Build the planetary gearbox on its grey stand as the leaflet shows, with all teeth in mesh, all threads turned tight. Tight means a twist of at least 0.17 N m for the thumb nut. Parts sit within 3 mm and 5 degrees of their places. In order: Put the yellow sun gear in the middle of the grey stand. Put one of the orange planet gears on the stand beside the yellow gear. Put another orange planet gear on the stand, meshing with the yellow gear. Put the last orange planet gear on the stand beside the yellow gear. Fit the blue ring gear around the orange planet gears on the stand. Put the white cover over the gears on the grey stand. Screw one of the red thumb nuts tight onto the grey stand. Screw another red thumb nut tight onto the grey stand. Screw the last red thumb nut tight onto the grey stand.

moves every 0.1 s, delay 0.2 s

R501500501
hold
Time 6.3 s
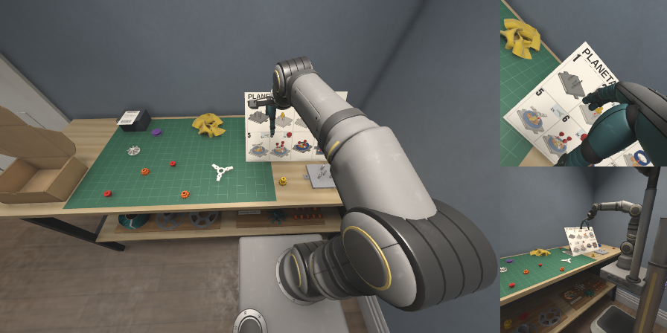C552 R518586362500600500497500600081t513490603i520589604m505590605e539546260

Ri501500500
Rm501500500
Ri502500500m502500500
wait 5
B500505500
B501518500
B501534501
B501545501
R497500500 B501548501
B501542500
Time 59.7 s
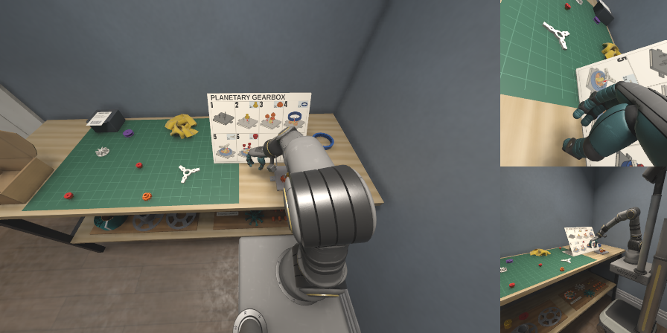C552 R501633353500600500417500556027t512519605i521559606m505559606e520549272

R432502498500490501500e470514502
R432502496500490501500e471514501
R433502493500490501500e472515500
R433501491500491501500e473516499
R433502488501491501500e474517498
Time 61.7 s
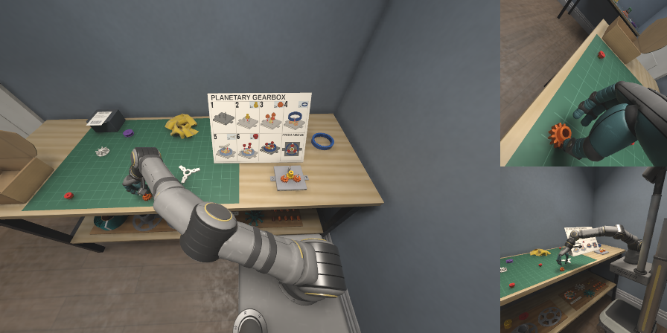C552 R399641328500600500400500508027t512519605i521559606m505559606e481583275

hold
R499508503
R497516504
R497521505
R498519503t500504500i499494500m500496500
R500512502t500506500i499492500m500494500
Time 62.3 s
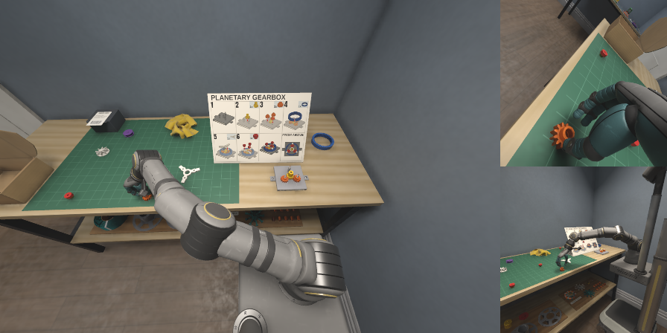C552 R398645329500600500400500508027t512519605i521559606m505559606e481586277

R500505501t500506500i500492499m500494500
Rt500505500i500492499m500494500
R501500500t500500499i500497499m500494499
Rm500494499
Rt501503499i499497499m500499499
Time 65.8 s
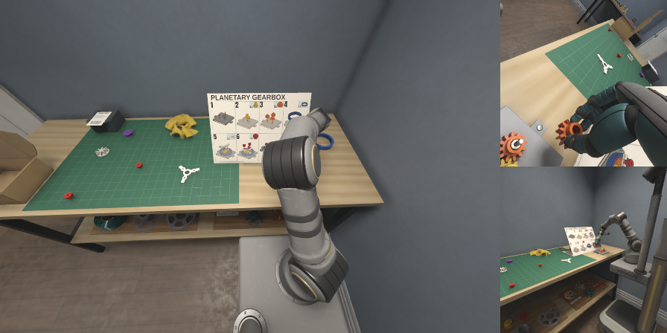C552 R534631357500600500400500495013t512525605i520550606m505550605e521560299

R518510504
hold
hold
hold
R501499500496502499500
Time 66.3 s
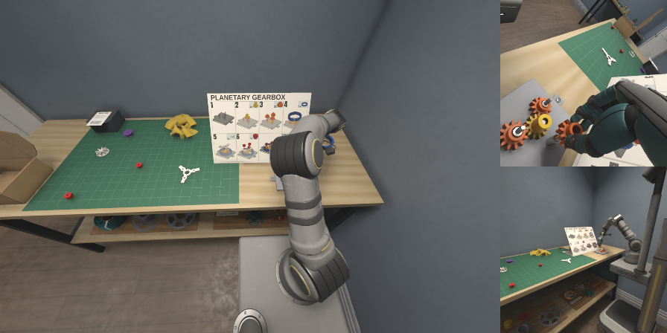C552 R543634359500600500400500495013t512525605i520550606m505550605e524563305

R502500501493505498500
R502505501
R501511500496503499500
R500515500
R500516500
R500517500
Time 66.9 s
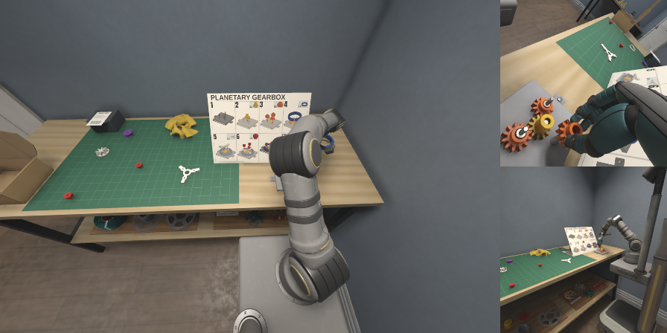C552 R544636359501600493400501499013t512525605i520550606m505550605e524566307

R501517500
R500515500e497507506
R500511500
R500507500
hold
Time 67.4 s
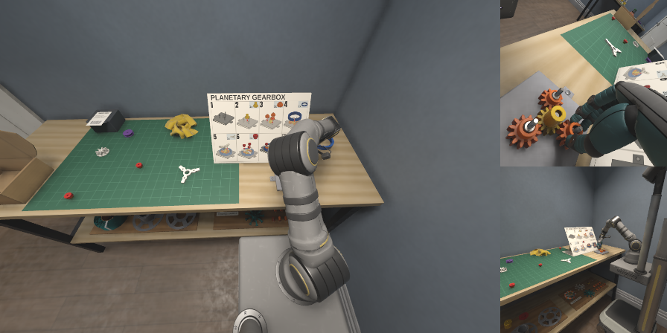C552 R543644359501600493400501500013t512525605i520550606m505550605e523568310

hold
hold
R500499500500499500500t501505499i499496499m500499500
Rt500502500i500499500
Rt500499500i500501500m500501500
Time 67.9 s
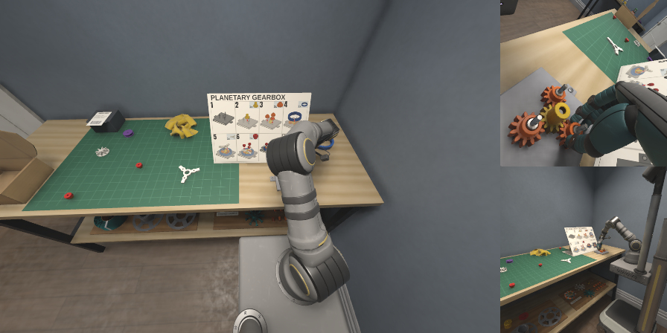C552 R543645359501600493400501499013t512524605i520550606m505550605e523569310

Rt500499500i500501500m500501500
Rt500498500i500502500m500502500
R501500500t500498500i500503500m500503500
Rt501495500i500507500m500506500
Rt501497499i500507499
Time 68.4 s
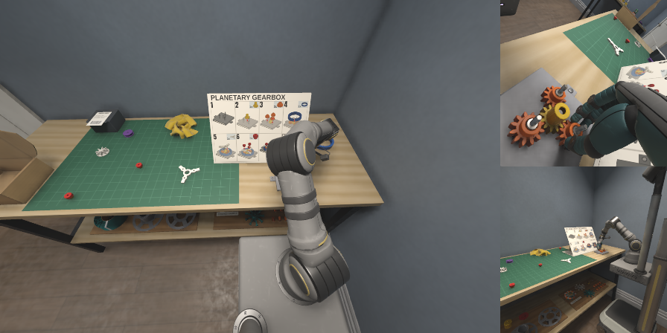C552 R543645359501600493400501499018t512522605i520552606m505553605e523569310

Rt501499499m500504500
hold
R500496500t500501500i500501500
R500486500i500499500
R504475500501502500500t500496500i500504500m500504500
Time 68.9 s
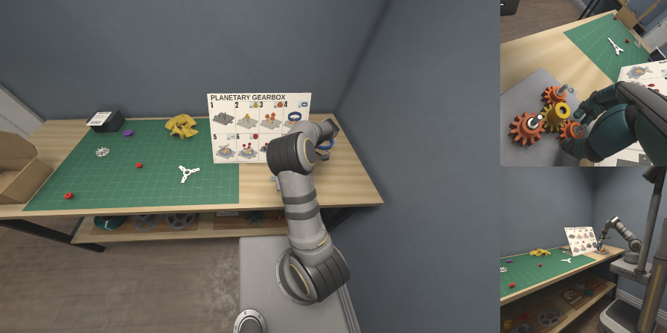C552 R543645359501600493400501499026t512520604i520559605m505558605e523569310

R515466499501510500500t500491500i500509500m500510500
R531467498501519499500t500486500i500514500m500515500e510487490
R550479498501526499500t500483500i500517500m500517500e515494498
R564492501502530499500t500482500i500518500m500518500e521502507
R571501508502532499500t500482498i499514499m500517499e528509515
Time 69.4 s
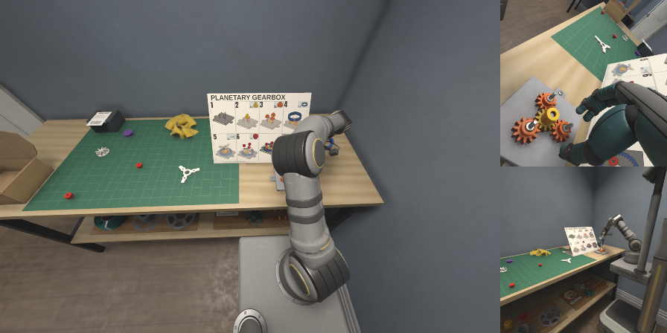C552 R552633359501600494402502517053t512507605i520573606m505573606e526564306

R571504516502533498500t500488498e531514519
R567505527502533498500i500505499e532520521
R560505539502533499500m500502500
R549506551502533499500
R537505561502533499500
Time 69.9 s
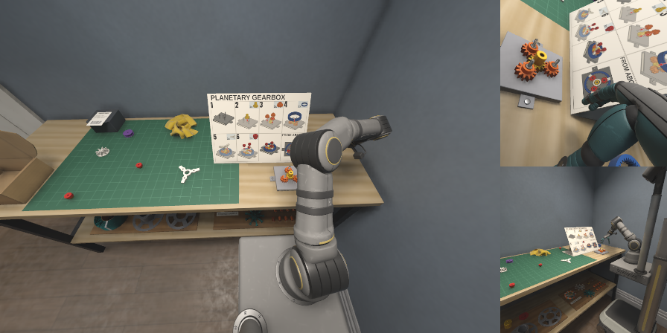C552 R582634367500600496422503562081t512490603i520589604m505590605e540570314

R524505568502533499500
R514505571503533499500e511530516
R506505570503532499500e507531515
R500508562503529500500e504529513
R497513545503523500500
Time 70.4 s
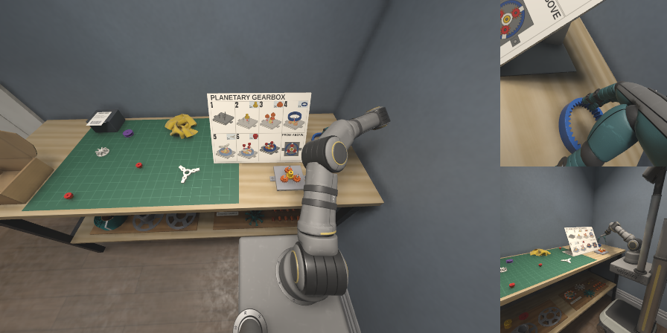C552 R594636395500600498461502592081t512489603i520589604m505590605e548583321

R497516528503516500500
R497512514
hold
hold
R500500500500500500500
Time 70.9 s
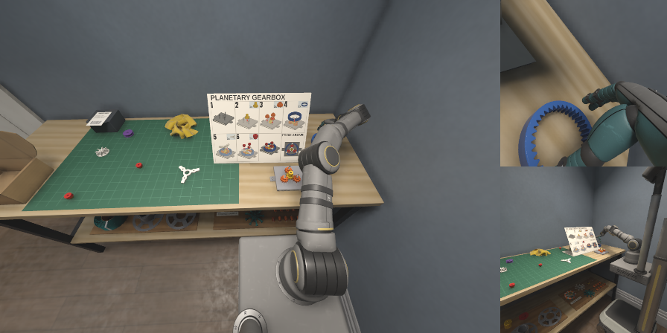C552 R593641407500600500483500599081t512489603i520589604m505590605e548590324

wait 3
Ri500502499
Rt501495498i499507497m500504498
Rt500488494i498514492m499511494
Rt500482489i498518488m499517489
Rt498485489i499516488m498516489
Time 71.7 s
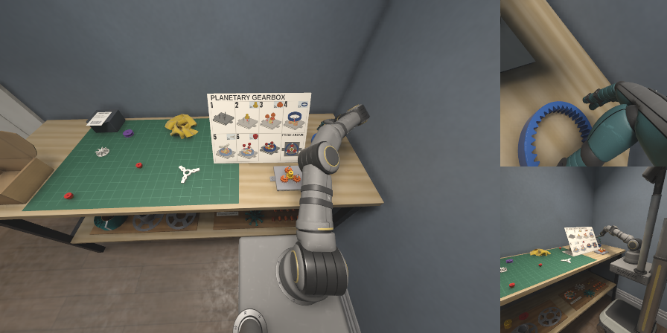C552 R593641407500600500483500599081t513484601i519595602m505594603e548590324

Rt500491492i499507493m499511491
Ri500505494
Rt501498497i500503495
hold
R501503500t500501501i500499500m500498502
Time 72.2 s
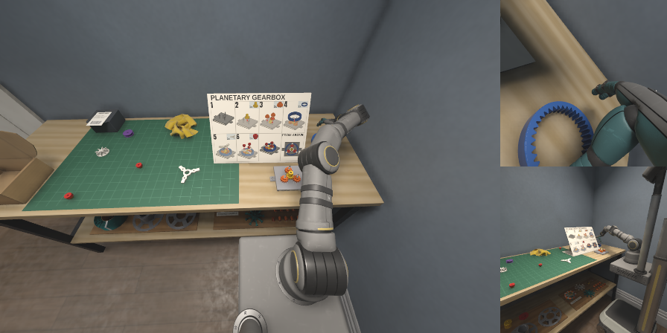C552 R593641407500600500483500599081t513470590i518608591m504611591e548590324

R504510501
R506517501m500498502
R506520501
R504519501
R502518500
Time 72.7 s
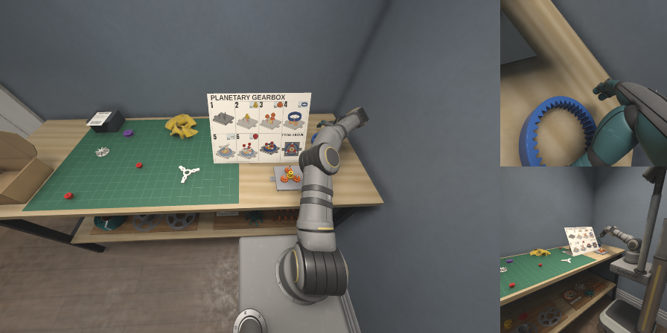C552 R595646408500600500483500599081t512470591i518607591m504609593e550592324

R500514500
R500508500
hold
hold
R500500500t500504504i500496504m500494505
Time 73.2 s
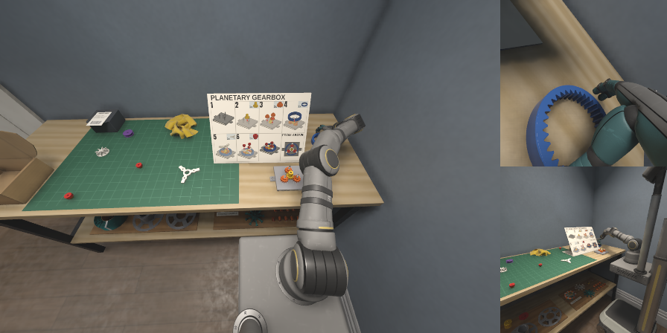C552 R595652408500600500483499599081t512471591i518607591m504608593e550594325

Rt500509507i500491507m500488508
Rt500511507i500489508m500487508
Rt500505504m500494504
Rt500497497i500499500m500500499
Rt500501499i500498500m500499499
Rt500506503i500496502m500498500
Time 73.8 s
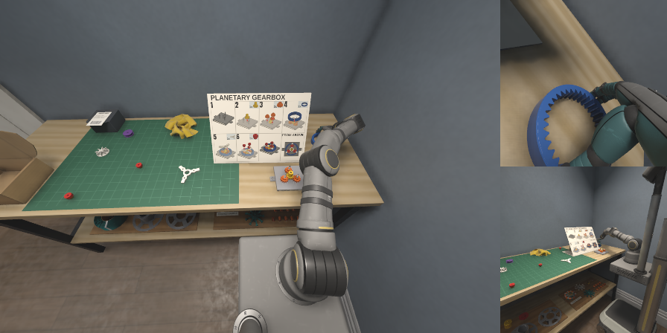C552 R595651408500600501483499599081t512476596i518600598m504599601e550594325

Rt500509505i500495502m500496501
hold
Rt500508504i500493504m500494503
Rt500509504i499492504m500493503
Rm500492503
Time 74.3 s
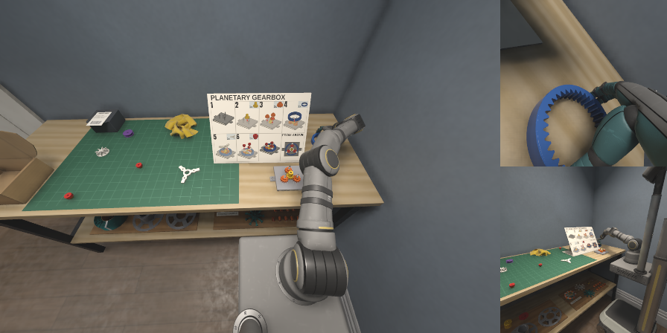C552 R595651408500600501483499599081t513479597i518599598m504598601e550594325

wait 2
R500491498499499500500
R499480494499496500500
R497469482500492500500
R495464469500488500500e485471491
R491464457500486500500t498507503i500491504
R488466451500485500500
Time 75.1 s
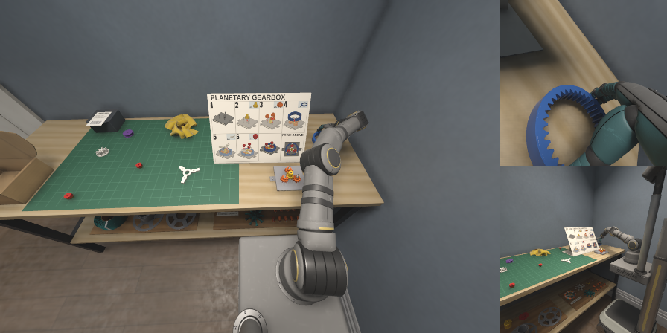C552 R594645404500600501477499597081t514480598i517599598m503598601e548588323

R484469448500485500500
R480473447499484500500
R475476447499484500500e477466475
R470480449499484500500e475468473
R464485451499485501500e474470470
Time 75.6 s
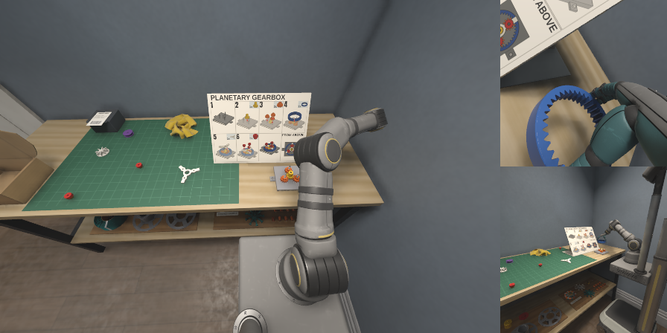C552 R588631383501600501456499590081t512479598i518599598m503598601e538571314

R459490454499485501500
R454495459499484500500
R451500463499484500500
R447506468499484500500e479482464
R446511473499484500500e481486467
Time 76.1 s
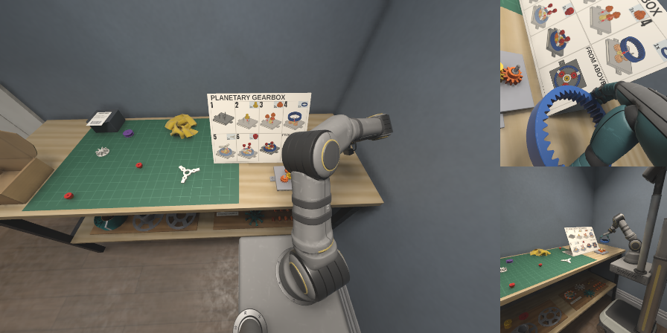C552 R571626363501600501436499577081t512479598i518599598m503598601e527558299

R446515479499485500500e483491473
R450518483499486500500e487494479
R464521489499488501500
R478521493499491501500
R491515498t498506502m501491502
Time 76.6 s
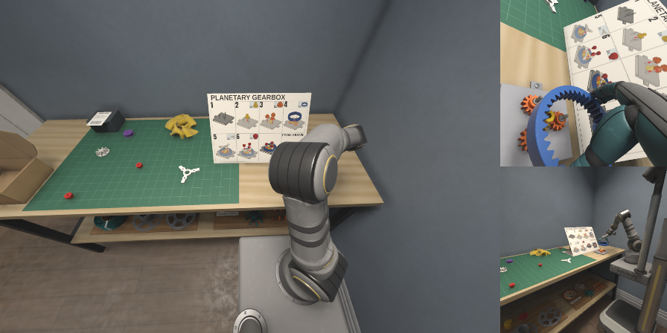C552 R548632353501600501421500561081t512479598i518599598m503598601e520553288

R497508500500498500500
hold
hold
hold
R501502500499500502500
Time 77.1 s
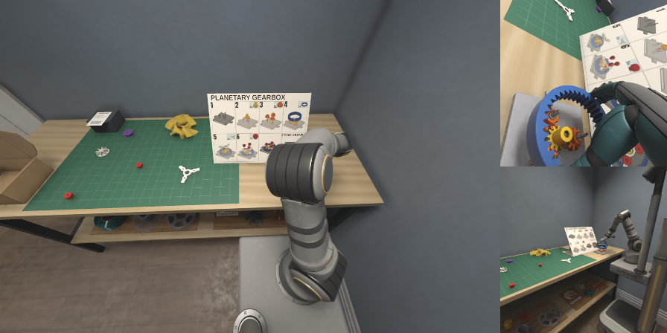C552 R544637352500600500417500556081t512480598i518599598m504598601e520554289

R502505499498501503500
R502509500
R501512500
R500514500
R500515500
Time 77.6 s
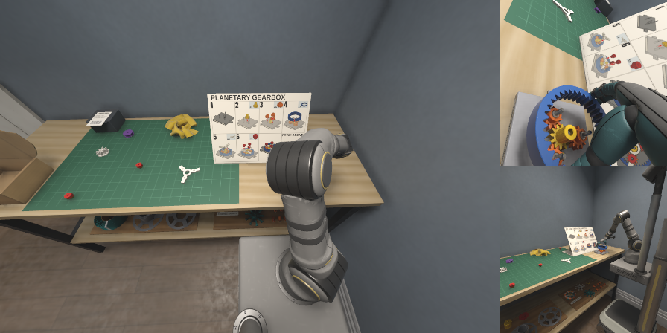C552 R544640351497600499417499556081t512480598i518599598m504598601e520555292

R501516500
R501515500t500506502
R501513500
R500509501
R500506501
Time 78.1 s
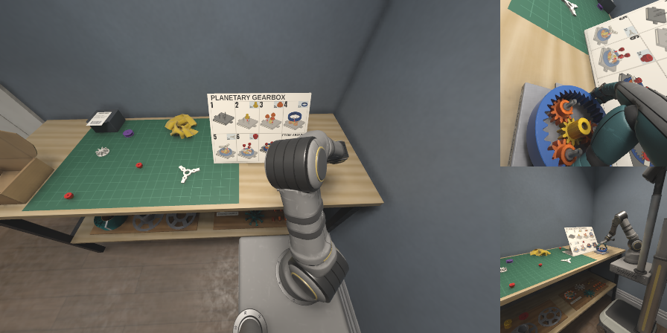C552 R544646351497600499418499557081t513480598i518599598m504598601e520557295

hold
hold
hold
Rt499502501i499496502m500495501
R501500500500499500500t499500500i500500501m500500501
Rt499499499i500501499m500501499
